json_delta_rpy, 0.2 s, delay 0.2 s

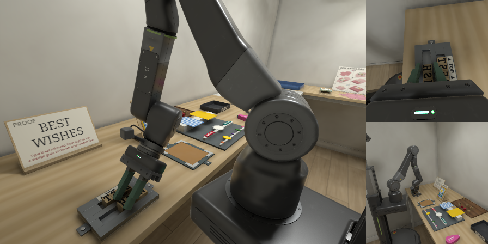R 274 247 35, -13 64 -76, 98 19 -1, 33. Base. Camera -80 370 380, 71 -60 -37, -64 -77 4

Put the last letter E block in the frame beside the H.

{"arm": {"position": {"x": 2.1, "y": -1.9, "z": 40.9}, "rotation": {"roll": 0.9, "pitch": -10.9, "yaw": 7.6}}}
